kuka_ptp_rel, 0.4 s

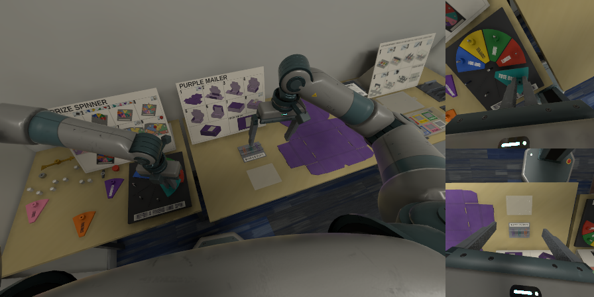R joints 53 46 -49 130 -103 115 -107, 462 -243 1019, 0 0 -100, 0 100 0, 128. L joints 85 35 -119 131 65 -70 -94, 403 147 883, 0 0 -100, -27 -96 0, 16. Torso joints 804. Base. Camera 125 -12 1517, 55 -9 -83, -17 -99 0

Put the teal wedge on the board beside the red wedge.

L: PTP_REL {A1 -2.30, A2 -0.47, A3 -0.87, A4 -1.93, A5 -2.42, A6 0.93, A7 -0.19}
L: GRIP(0.0)
